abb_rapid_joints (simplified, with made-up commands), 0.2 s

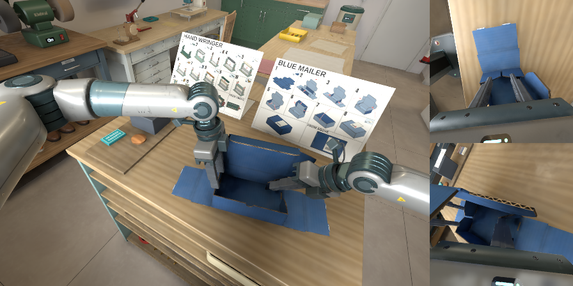R joints 82 52 -94 117 -102 45 -117, 596 -128 53, 28 55 -79, 15 -84 -53, 0. L joints 86 29 -88 106 -90 79 -16, 571 48 70, -1 -21 -98, 100 -4 0, 52. Torso joints 711. Base. Camera 188 2 576, 71 12 -69, 22 -97 6
T_ROB_R: MoveAbsJ [82.2,52.5,-94.5,117.4,-102.1,44.7,-116.9], v10, fine, tool0;
T_ROB_R: g_MoveTo 0.0;
T_ROB_L: MoveAbsJ [86.2,29.4,-88.2,105.7,-90.1,79.3,-16.3], v10, fine, tool0;
T_ROB_L: g_MoveTo 51.7;
Set_torso [711.3];
Set_base [0.0,0.0,0.0];

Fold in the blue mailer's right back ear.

T_ROB_R: MoveAbsJ [88.7,54.8,-93.5,120.1,-94.0,55.2,-116.2], v300, fine, tool0;
T_ROB_L: MoveAbsJ [85.4,29.1,-89.0,105.4,-91.1,78.8,-15.9], v40, fine, tool0;
T_ROB_L: g_MoveTo 52.1;
Set_torso [710.4];
Set_base [0.1,0.0,0.0];
